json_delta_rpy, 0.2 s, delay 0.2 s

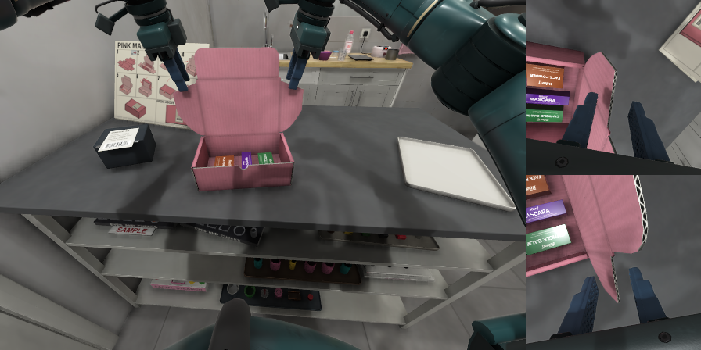R 628 -149 214, 26 16 -95, 96 -7 26, 35. L 639 120 215, 26 -15 -95, 96 1 27, 35. Camera 114 -10 330, 77 -10 -63, -12 -99 0

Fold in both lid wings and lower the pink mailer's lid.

{"right": {"position": {"x": -10.1, "y": 0.7, "z": -1.6}, "grip": 0.16}, "left": {"position": {"x": -10.0, "y": -0.2, "z": -2.5}, "rotation": {"roll": -0.4, "pitch": 0.1, "yaw": 0.0}, "grip": 0.15}}
